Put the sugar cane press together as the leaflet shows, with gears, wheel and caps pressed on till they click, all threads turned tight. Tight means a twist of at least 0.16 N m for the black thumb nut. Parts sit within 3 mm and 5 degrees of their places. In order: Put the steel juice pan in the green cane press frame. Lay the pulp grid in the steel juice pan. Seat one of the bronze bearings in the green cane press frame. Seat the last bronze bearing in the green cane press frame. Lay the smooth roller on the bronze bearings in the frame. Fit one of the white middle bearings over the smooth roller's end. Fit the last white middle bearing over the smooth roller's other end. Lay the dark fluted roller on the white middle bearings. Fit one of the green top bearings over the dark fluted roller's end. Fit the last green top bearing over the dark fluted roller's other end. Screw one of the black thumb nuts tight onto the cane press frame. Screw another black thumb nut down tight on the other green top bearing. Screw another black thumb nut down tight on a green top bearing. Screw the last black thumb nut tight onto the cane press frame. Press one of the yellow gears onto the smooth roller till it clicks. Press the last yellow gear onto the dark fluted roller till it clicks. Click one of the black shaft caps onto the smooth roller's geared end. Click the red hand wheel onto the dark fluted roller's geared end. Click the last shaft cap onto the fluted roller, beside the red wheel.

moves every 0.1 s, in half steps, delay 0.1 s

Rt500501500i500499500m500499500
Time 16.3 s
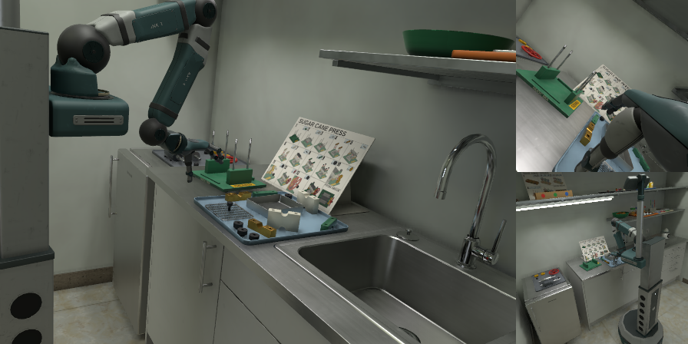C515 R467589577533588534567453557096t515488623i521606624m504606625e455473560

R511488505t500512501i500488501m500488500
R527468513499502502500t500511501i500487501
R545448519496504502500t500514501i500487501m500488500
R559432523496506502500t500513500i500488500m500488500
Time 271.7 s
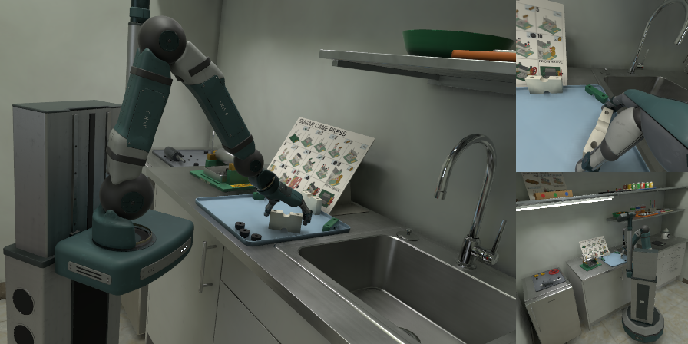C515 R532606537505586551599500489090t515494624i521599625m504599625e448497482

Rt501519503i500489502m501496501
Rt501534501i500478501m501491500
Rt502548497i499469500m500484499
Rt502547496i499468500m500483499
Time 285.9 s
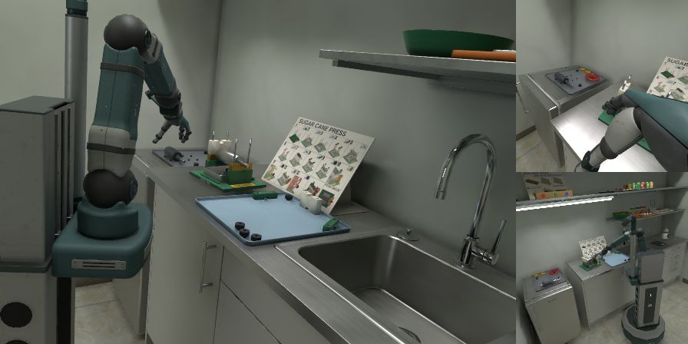C515 R429578622462586533564499577096t515487623i521606624m504606626e425498502

R483498497
hold
R497500499
hold
hold
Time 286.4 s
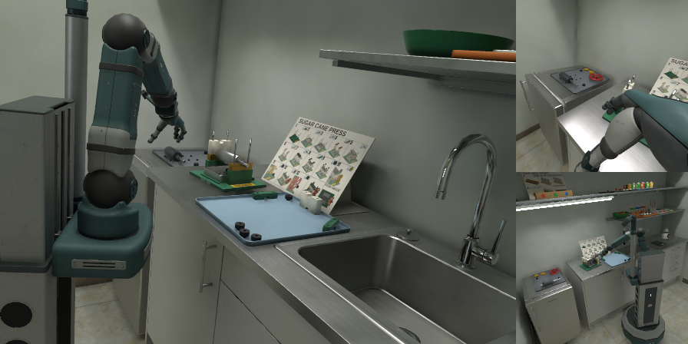C515 R426578621461586532562499579096t515487623i521606624m504606626e424497500

hold
B500500499
B500500496
B501500491
B501500485
B501500480
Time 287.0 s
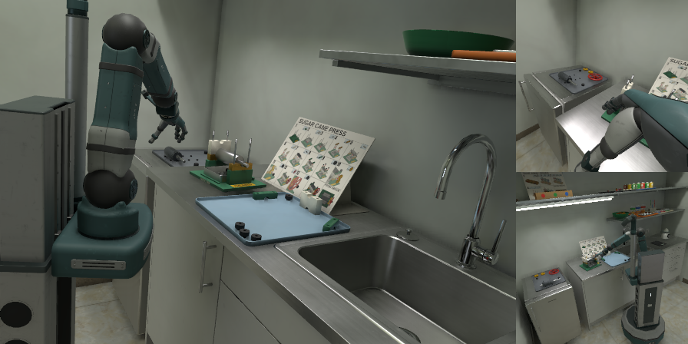C515 R427578621461586533563499578096t515487623i521606624m504606626e424497500

B501500475
R500500500 B502500471
B502500466
B502500462
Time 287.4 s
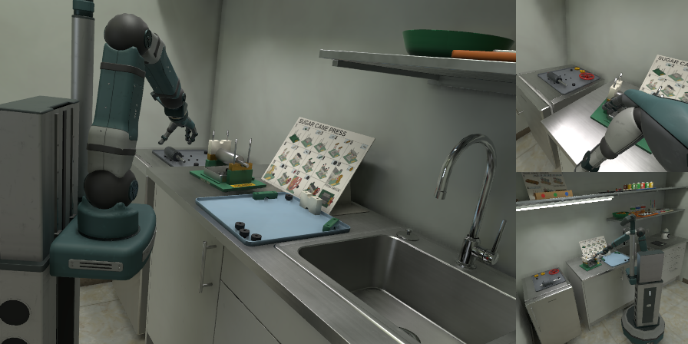C515 R437578620464586535568499573096t515487623i521606624m504606626e426497499

B503500457
R502498499 B503500454
B503500449
B503500445
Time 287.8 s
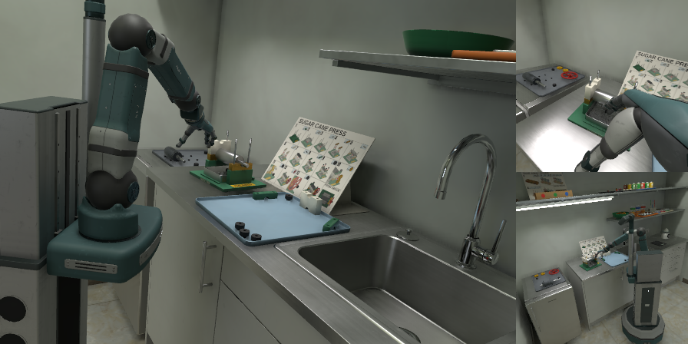C515 R455578615468586540577499564096t515487623i521606624m504606626e429497497

B504500441
B504500437
B504500434
B504500431
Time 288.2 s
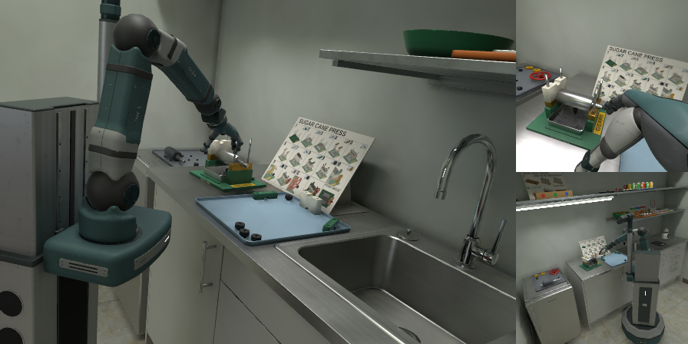C515 R479578605476586544587499550096t515487623i521606624m504606626e432497493

R501500498 B504500428
B505500425
B505500423
B505500420
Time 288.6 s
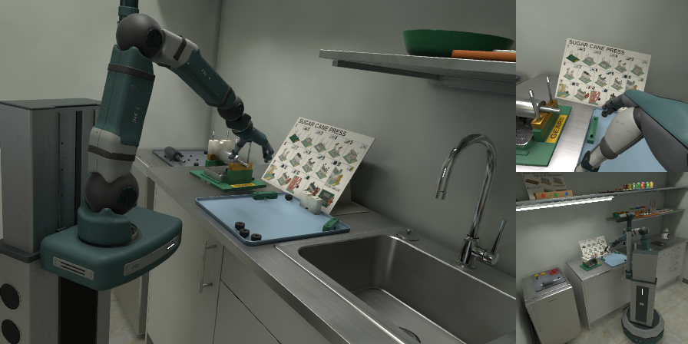C515 R505578587486586548595499530096t515487623i521606624m504606626e435497488

B505500418
B505500416
B505500415
B505499413
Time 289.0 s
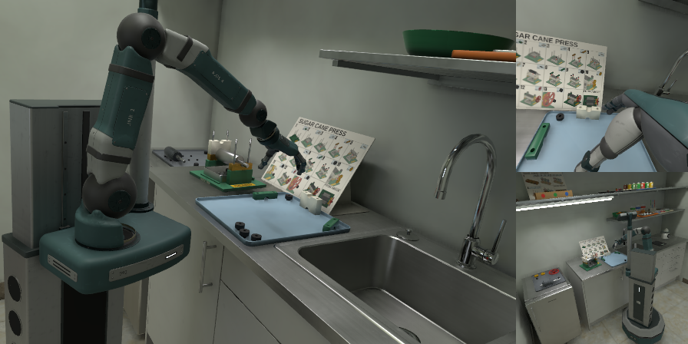C515 R529578561498586550600499507096t515487623i521606624m504606626e437497481

B505499412
R500500498 B506499411
B506499412
B506500411
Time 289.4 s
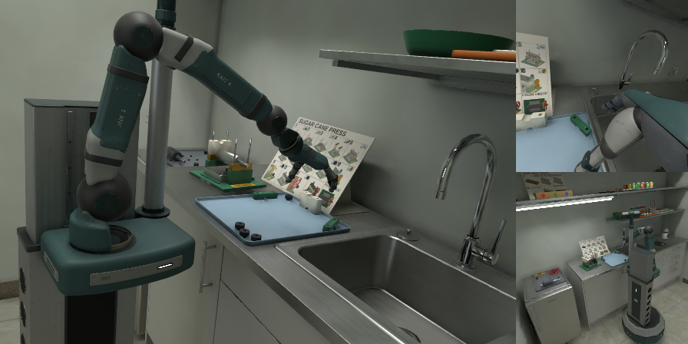C515 R547578528511586549598499481096t515487623i521606624m504606626e438497474

B505499411
B505499411
B505499413
B505499414
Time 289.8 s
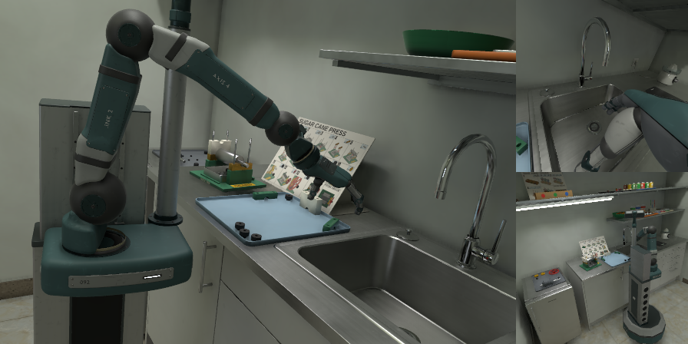C515 R556578490524586545590499455096t515487623i521606624m504606626e436497467

B505499416
B505499416
B505500419
B505500421
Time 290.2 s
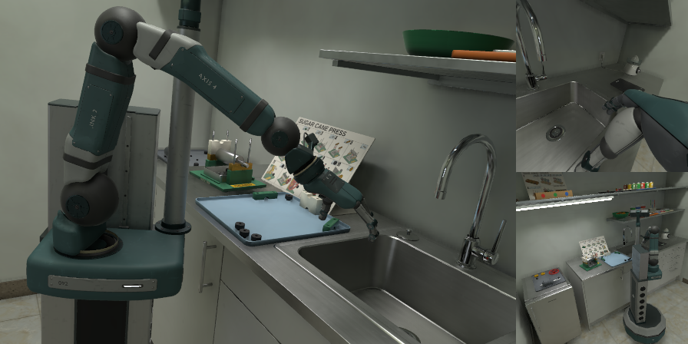C515 R554578452534586537575499434096t515487623i521606624m504606626e433497460

B505500423
B505500425
B504500428
B504500431
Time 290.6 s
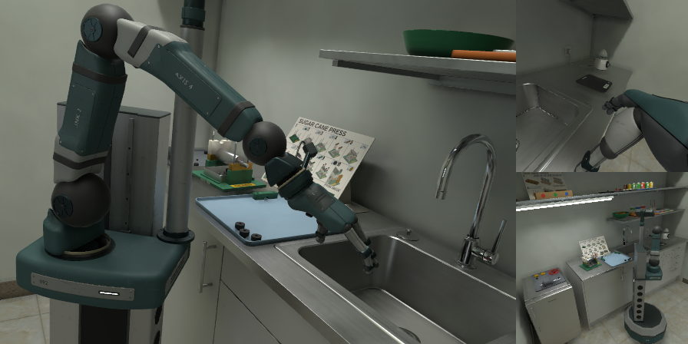C515 R545578420542586528558499419096t515487623i521606624m504606626e429497455

B504500435
R500500500 B504500439
B503500442
B503500446
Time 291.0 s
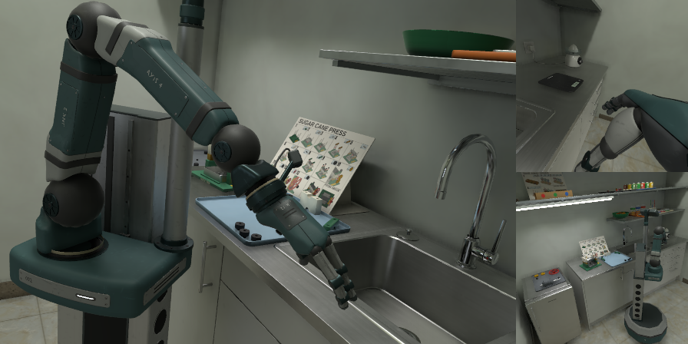C515 R531578394546586520541499409096t515487623i521606624m504606626e424497452

B503500449
R500500500 B503500454
B503500458
B502500463
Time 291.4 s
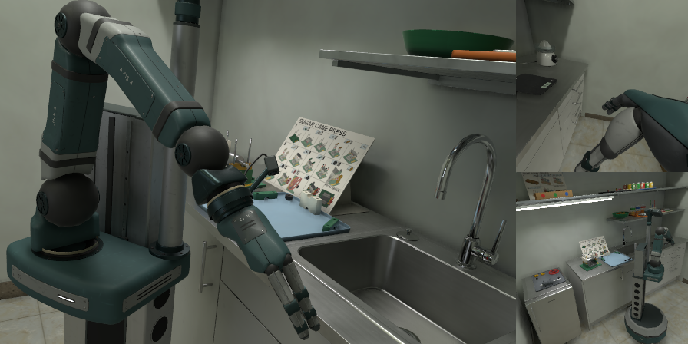C515 R518578377549586512527499404096t515487623i521606624m504606626e421497450

B502500467
B502500472
B501500477
B501500482
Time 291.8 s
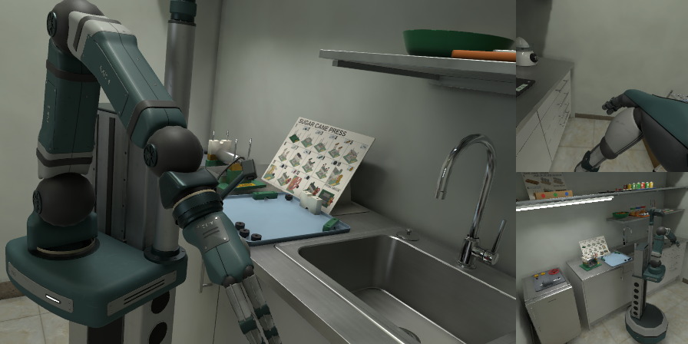C515 R507578366550586507517499401096t515487623i521606624m504606626e418497448

R501498503 B501500487
B501500491
hold
hold
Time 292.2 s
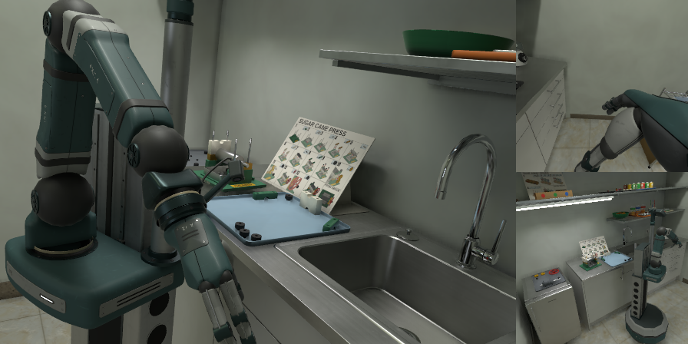C515 R502578362550586505513499401096t515487623i521606624m504606626e417497448

hold
hold
B502500503
B503500508
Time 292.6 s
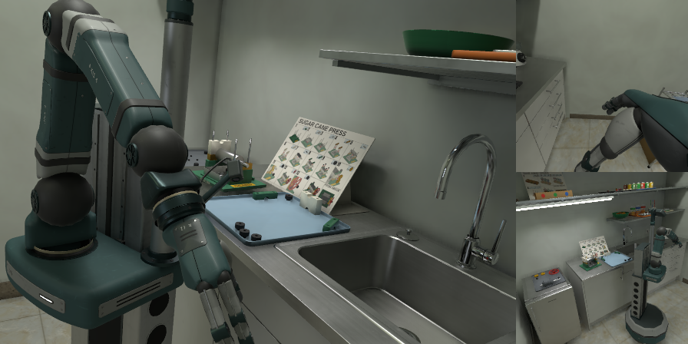C515 R502578362550586505513499401096t515487623i521606624m504606626e417497448

B505500513
B507500518
B509500522
R500500500 B511500526
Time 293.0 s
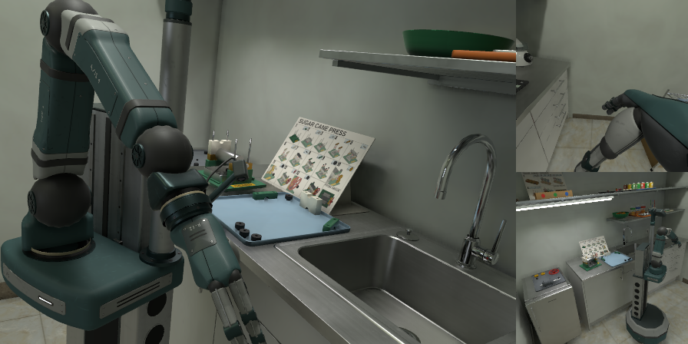C515 R505578364550586507517499401096t515487623i521606624m504606626e416497447

B513500530
B514500534
R500500500500500500500 B516501539
B518501543
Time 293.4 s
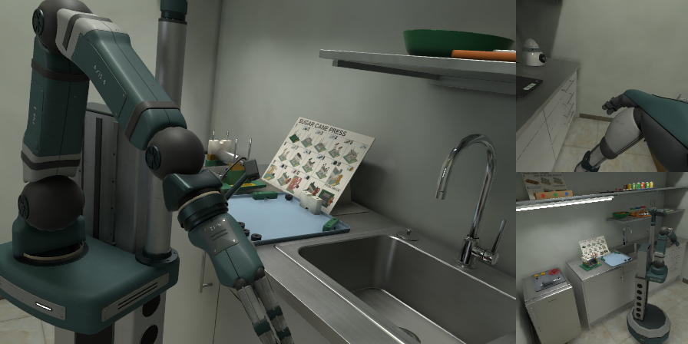C515 R512578368549586512526499403096t515487623i521606624m504606626e416497442

B519501546
R500500500 B520501549
B522501554
B524501558
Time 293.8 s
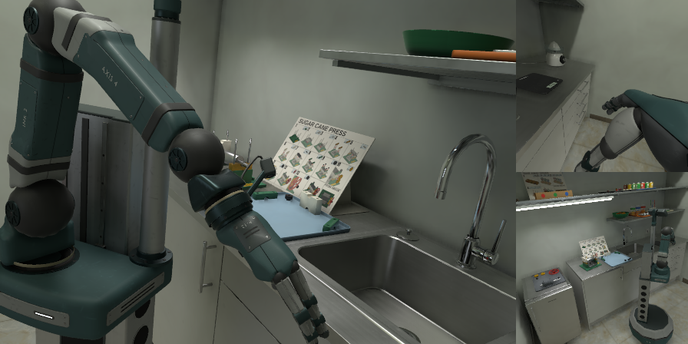C515 R521578376547586519540499408096t515487623i521606624m504606626e415497436

B526501561
B527502564
B528502567
B529502569
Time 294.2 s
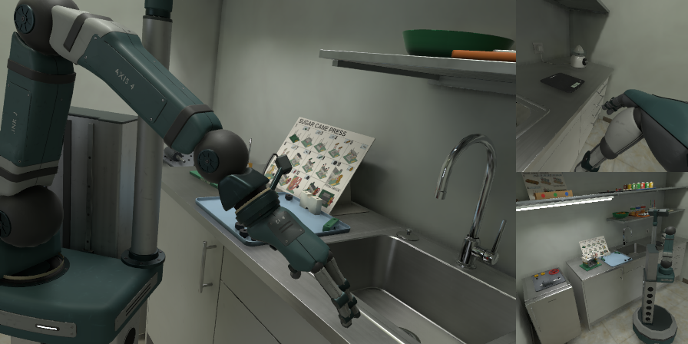C515 R532578387543586527556499417096t515487623i521606624m504606626e416497427

B530502571
B531502575
R501500502 B532503577
B533503579
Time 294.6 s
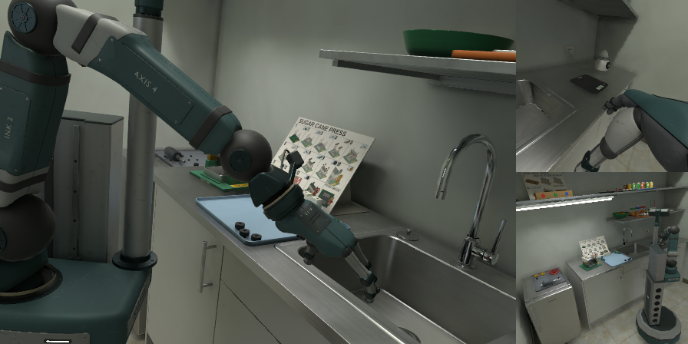C515 R541578403536586536573499431096t515487623i521606624m504606626e419497416

B533503579
B534503581
B535503584
B536503585
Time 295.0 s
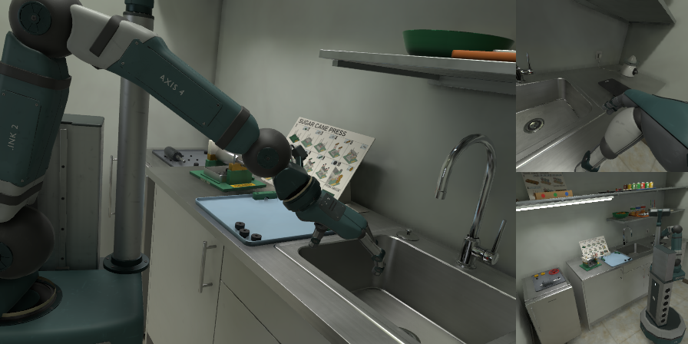C515 R546578422526586544587499451096t515487623i521606624m504606626e425497406

B536503585
B536503587
B536504588
B537504588
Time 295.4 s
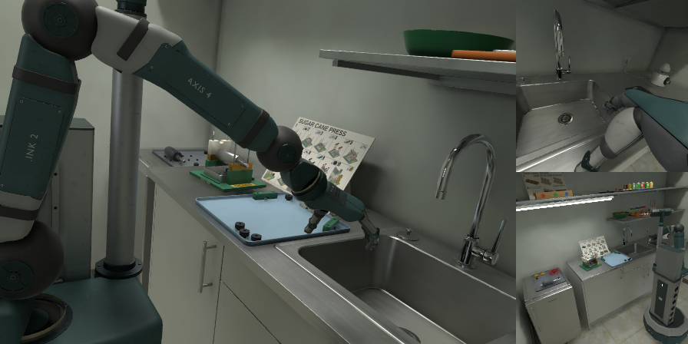C515 R547578444514586549597499475096t515487623i521606624m504606626e434497397

B537503586
B537504586
B536504588
B535504586
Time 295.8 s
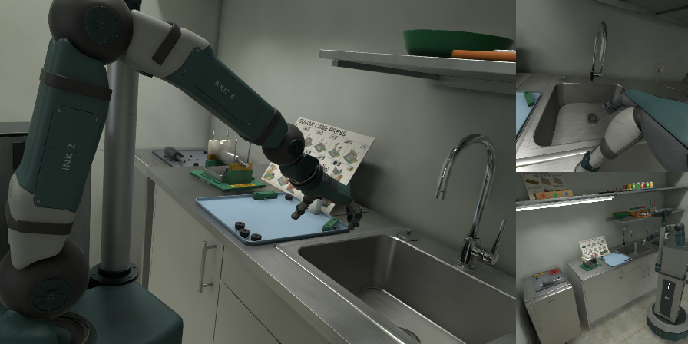C515 R542578465500586551600499502096t515487623i521606624m504606626e446497390

B536504584
B536504583
B535503582
B534503581
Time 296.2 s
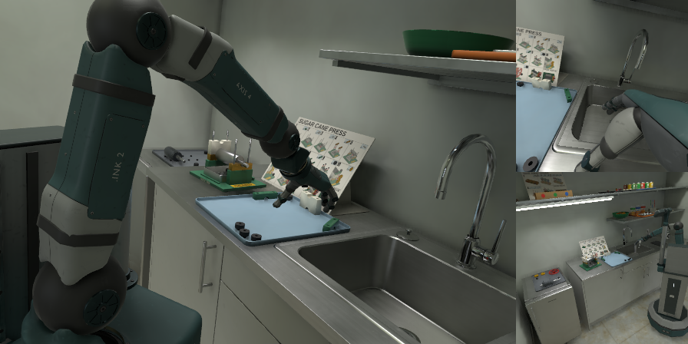C515 R532578484487586549596499527096t515487623i521606624m504606626e459497387

B533503579
B532503578
B531503575
B531503572
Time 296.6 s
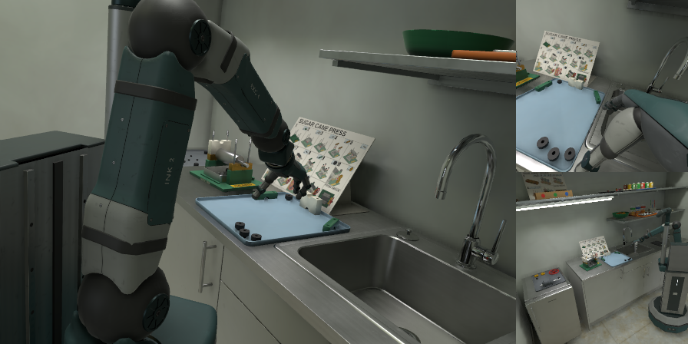C515 R518578499476586544587499550096t515487623i521606624m504606626e471497387

B530503569
B529503566
B527503562
B526502558
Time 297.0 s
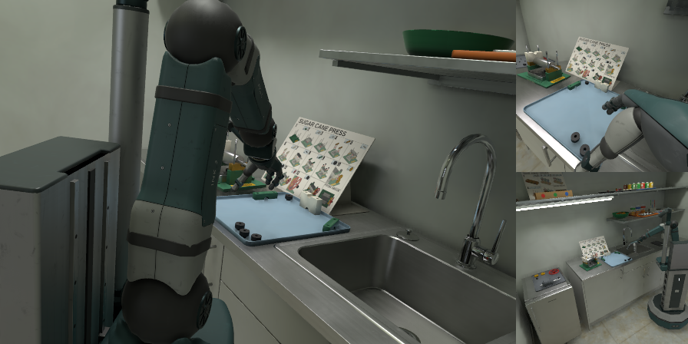C515 R503578509466586538574499568096t515487623i521606624m504606626e481497389

B525502555
B523502552
B521502549
B520502545
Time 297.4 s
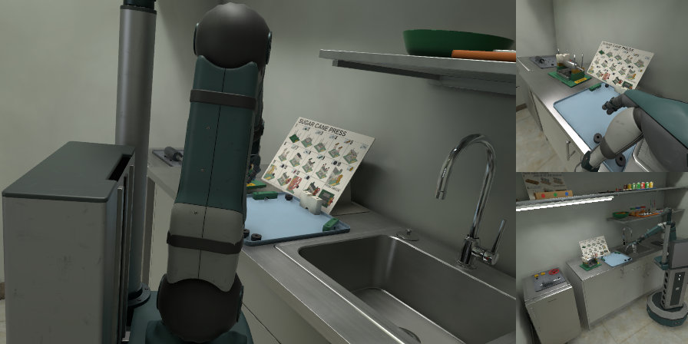C515 R490578515460586531560499580096t515487623i521606624m504606626e490497393

B519502542
R502500499 B517502538
B516501534
B514501530
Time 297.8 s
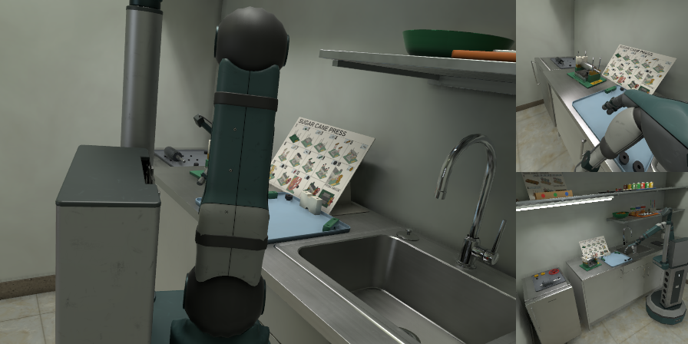C515 R479578517456586526549499587096t515487623i521606624m504606626e496497397

B512501527
B510501524
B509501520
B507501517
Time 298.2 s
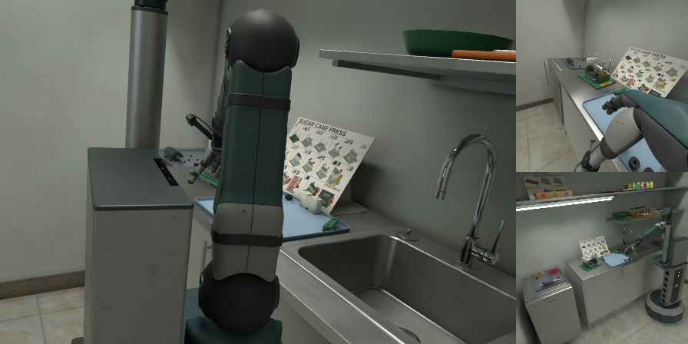C515 R473578518455586522542499591096t515487623i521606624m504606626e499497400

R502498500 B505501513
B503501509
hold
hold
